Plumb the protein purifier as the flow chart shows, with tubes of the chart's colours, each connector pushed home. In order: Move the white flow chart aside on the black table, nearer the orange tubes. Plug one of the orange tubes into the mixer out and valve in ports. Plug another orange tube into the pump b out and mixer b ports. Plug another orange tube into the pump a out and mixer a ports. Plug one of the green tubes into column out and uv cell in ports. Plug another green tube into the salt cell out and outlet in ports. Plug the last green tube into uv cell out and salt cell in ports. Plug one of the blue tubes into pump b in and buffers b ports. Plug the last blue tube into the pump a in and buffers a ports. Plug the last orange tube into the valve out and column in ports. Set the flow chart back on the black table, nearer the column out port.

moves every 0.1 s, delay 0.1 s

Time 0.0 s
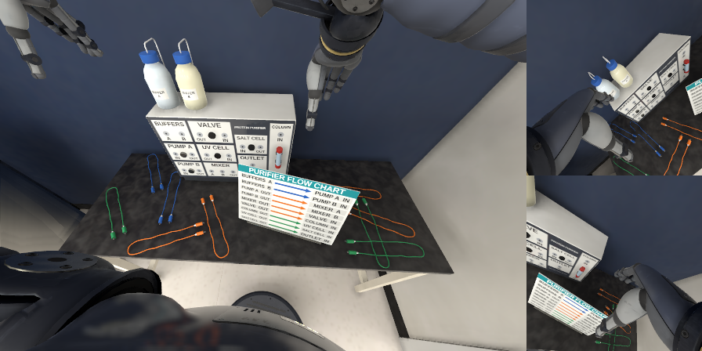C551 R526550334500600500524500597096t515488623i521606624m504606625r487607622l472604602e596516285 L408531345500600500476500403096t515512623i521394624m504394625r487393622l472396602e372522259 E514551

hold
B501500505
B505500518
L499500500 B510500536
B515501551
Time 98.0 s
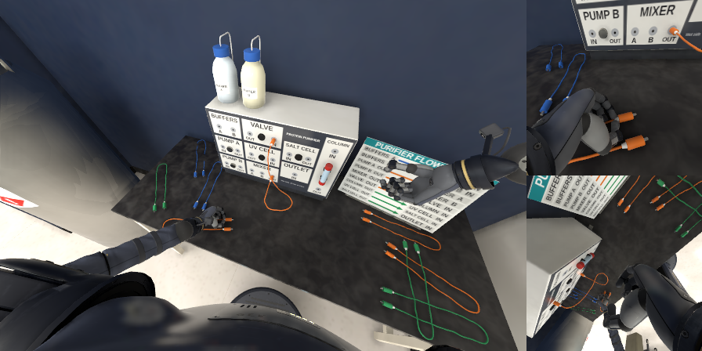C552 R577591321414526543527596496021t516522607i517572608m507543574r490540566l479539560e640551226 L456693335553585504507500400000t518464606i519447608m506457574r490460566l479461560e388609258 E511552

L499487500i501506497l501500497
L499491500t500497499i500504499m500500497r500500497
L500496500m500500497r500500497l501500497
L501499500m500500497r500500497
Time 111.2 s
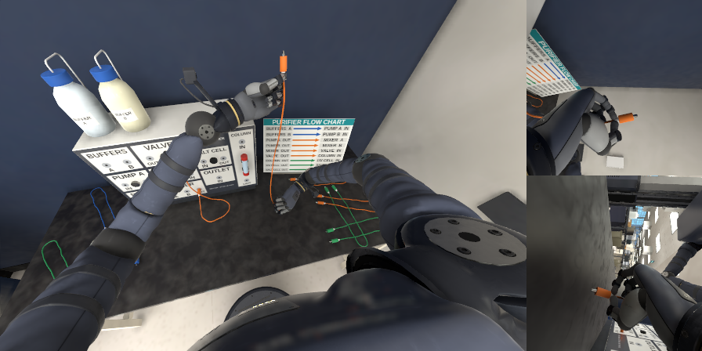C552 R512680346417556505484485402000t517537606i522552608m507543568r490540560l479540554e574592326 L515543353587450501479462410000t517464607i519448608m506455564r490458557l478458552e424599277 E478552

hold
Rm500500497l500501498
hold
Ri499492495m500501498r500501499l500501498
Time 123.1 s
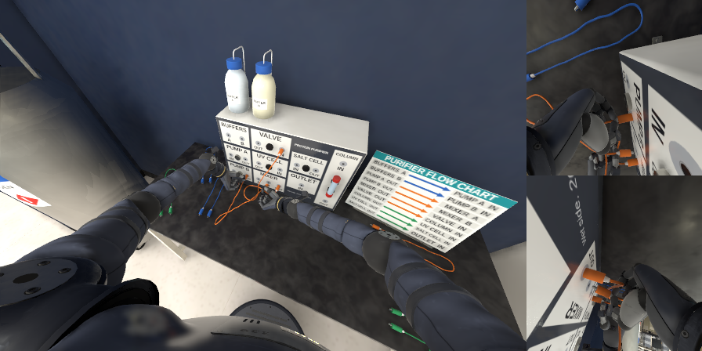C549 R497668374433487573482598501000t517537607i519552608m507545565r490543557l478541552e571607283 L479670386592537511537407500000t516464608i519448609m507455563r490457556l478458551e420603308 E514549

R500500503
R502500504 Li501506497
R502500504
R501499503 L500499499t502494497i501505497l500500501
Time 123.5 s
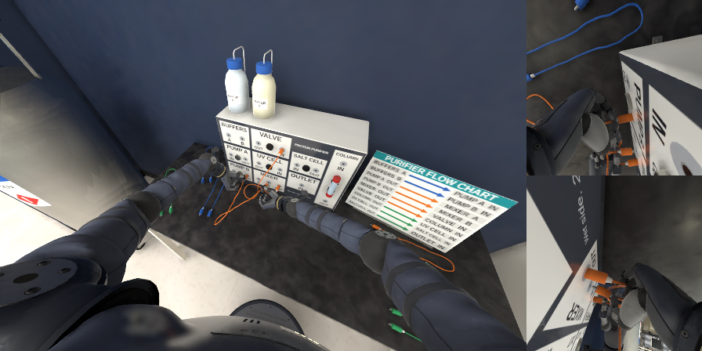C549 R497669375433487573482598501000t517537607i519552608m507545565r490543557l478541552e569607283 L479670386592537511537407500000t516464607i519448608m507455563r490457557l478458551e420603308 E514549

R501499502 Lm500500501l500501501
R502500500 Lt502493497i501506497
R505500498 Lt502492496m499500500
R507500497l500500501 Li502507496m500500499r500500499l500499499
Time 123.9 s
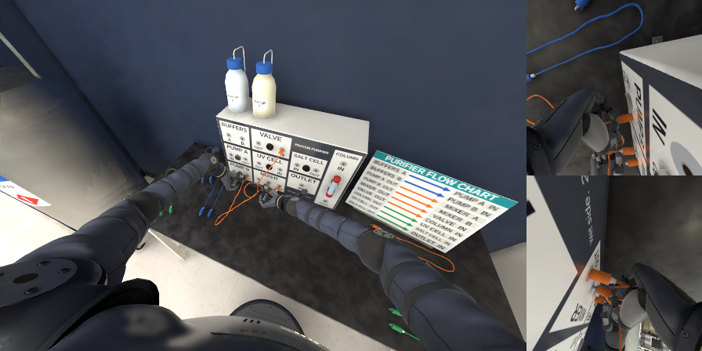C549 R498669376433487573482598501000t517537607i519552608m507545565r490543557l478541552e570607283 L479670386592537511537407500000t516464607i519448608m507455564r490457557l478459552e420603308 E514549

R507500497t502506497i501494497 Lt502491495i502508495
R507500497t502507497m500500499r500500499l500500499
R508500497t502508496i501492495
R507501500m500500498 Lt501490495i496509494
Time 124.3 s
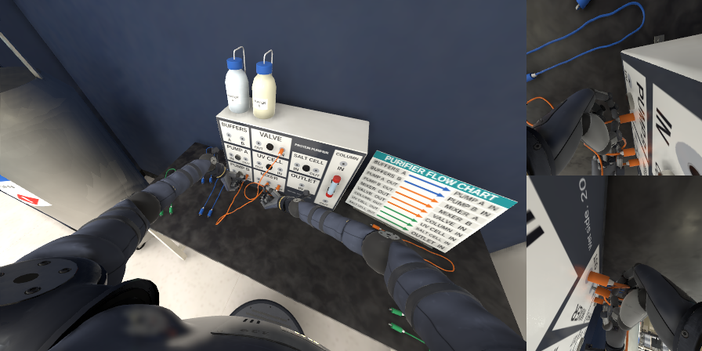C549 R500669375433487573481598501000t517537607i519552609m507545564r490543557l478541552e573607283 L479671386592537510537407501000t518464607i525448609m507455563r490457556l478458551e420604308 E514549

R506501503t502509495i502491494
R505500504
hold
Rr499501499
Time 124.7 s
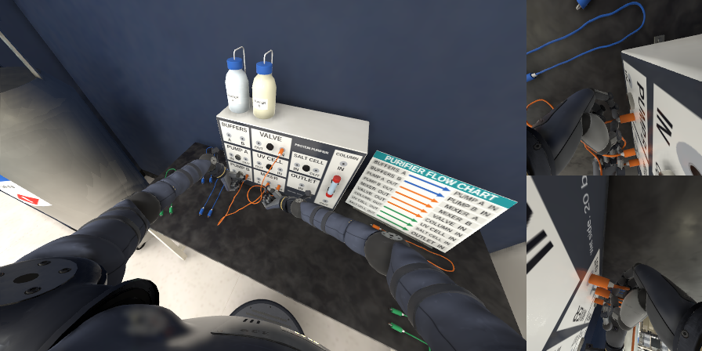C549 R501669375433487573481598501000t516537607i519552609m507545563r490543557l478541551e573607283 L479671386592537511537407501000t517463607i524448609m507455563r490457556l478458551e420603308 E514549

hold
hold
hold
hold
R508501511
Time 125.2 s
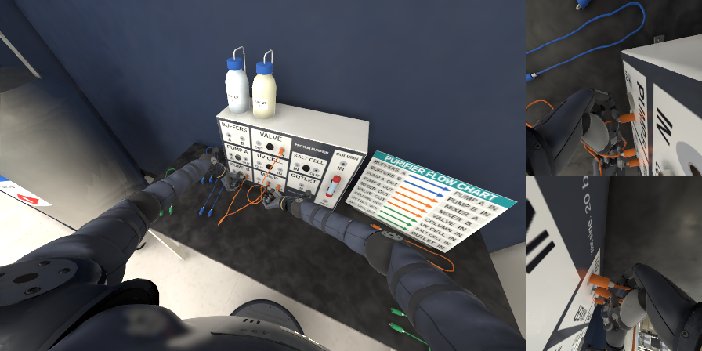C549 R501669375433487573481598501000t516537607i519553609m507545563r489543556l478541551e573607283 L479671386592537511537407501000t517463607i524448609m507455563r490457556l478458551e420604308 E514549

R512501518
R513500519
R514499519
hold
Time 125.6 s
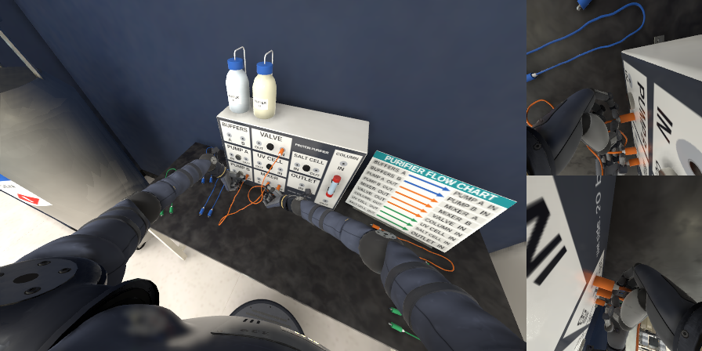C549 R502669378432487572481598500000t514537606i519553608m507545563r489543556l478541551e569607285 L479670387592536511537407500000t517463607i524447610m507455563r490457556l478458551e421603309 E514549

hold
R516498512 L502501503
R514498508
R508499502
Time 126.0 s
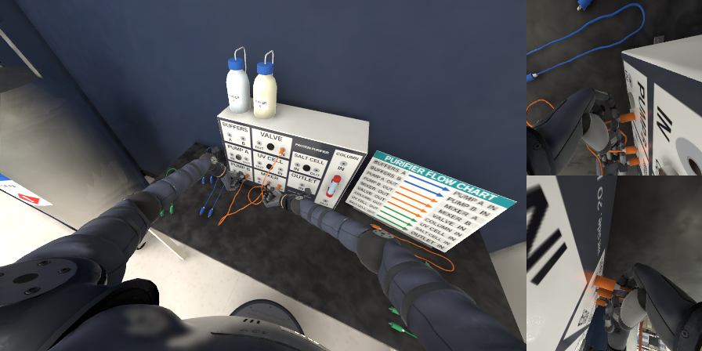C549 R502669378432487572481598500000t515538606i519554608m507545563r489543556l478541551e571607284 L479670387593536511537407500000t517463607i524447610m507455563r490457556l478458551e421603309 E514549

R502499498
R500500498
R499500499
Rt503508496
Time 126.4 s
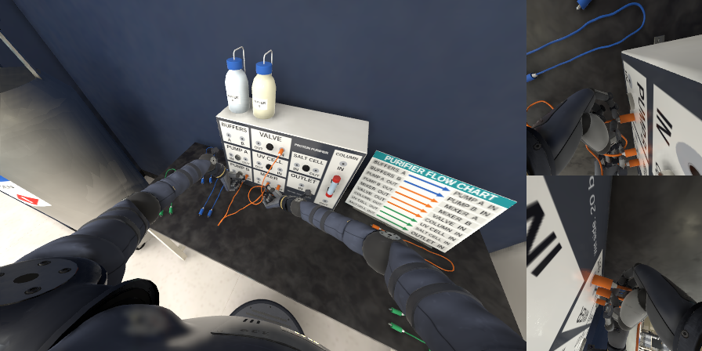C549 R501669376433487573482598501000t516537607i519553609m507545563r489543556l478541551e572607283 L478671386592537511537407501000t516462607i524448609m507455563r490457556l478458551e420604308 E514549

Rt502506497i501493496 L502498502
Rt502505498i501494497m500500501
Rr500499501l501500501
Rm500500502
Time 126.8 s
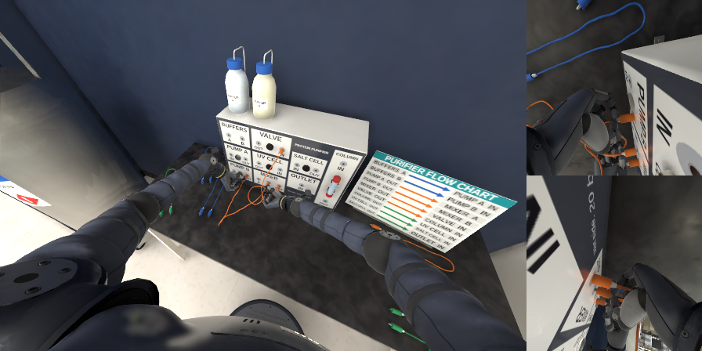C549 R501669376433487573482598501000t516537607i519553609m507545563r489543556l478541551e572607283 L479671386592537511537407501000t516462607i524448609m507455563r490457556l478458551e420603308 E514549

Rr500499501
R501501500
hold
hold
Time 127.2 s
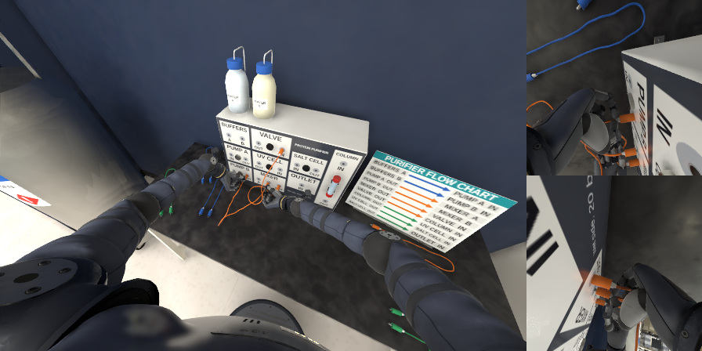C549 R501669376433487573482598501000t516537607i519553609m507545565r490542557l478541552e572607283 L479671386592537511537407501000t516462607i524448609m507455563r490457556l478458551e420603308 E514549

hold
R508500511
R515500520
R518500522r500500501l500500501
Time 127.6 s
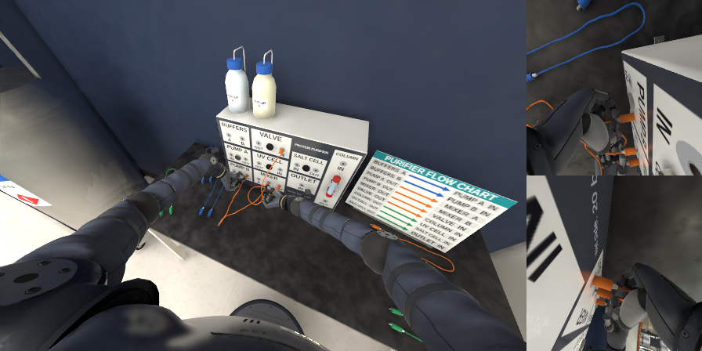C549 R501669378432486572481598500000t516537607i519554609m507545565r490542557l478541552e569607284 L479670386592537511537407500000t517462607i524447610m507455563r490457556l478458551e420604309 E514549

R520499522t503506497i502492496r500501500
R522499521t503506496i502491495m500500499r500501499l500500499 L502502503
Rt503506497i502489494
R522499515t504506497i502487493m500500498 L502501503
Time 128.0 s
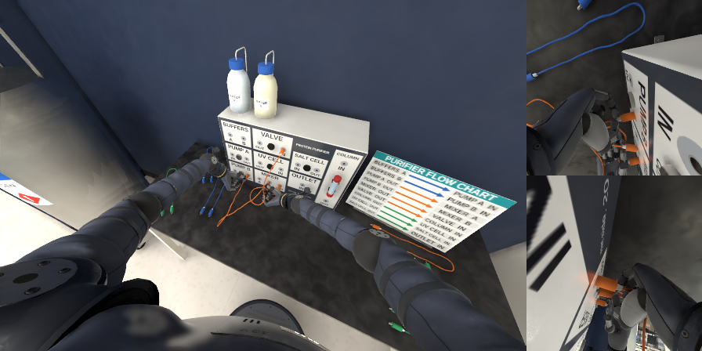C549 R501670379431486571480598500000t513540605i518557611m507545564r490543557l478541552e567607285 L480670387593536511536407500000t517462607i524447610m507455563r490457556l478458551e422604309 E514549

R519498509501504498500t505506497i503486492r500500499
R514499501i503485491
R508499495t504504498i503486492
R506499497t502500500i502490493m500500501
